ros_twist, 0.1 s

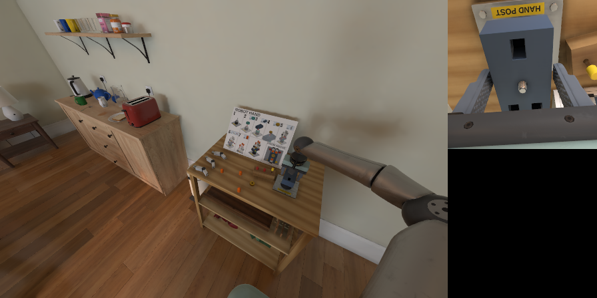R 631 157 891, 18 0 -98, 1 100 0, 70. Base. Camera 7 193 1485, 67 39 -63, 51 -86 0

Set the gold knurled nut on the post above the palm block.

twist: {linear: {x: -0.010, y: 0.004, z: 0.104}, angular: {x: 0.04, y: 0.02, z: -0.39}}
gripper: {position: 0.070}
cmd_vel: {linear: {x: 0.000, y: 0.000}, angular: {z: 0.00}}
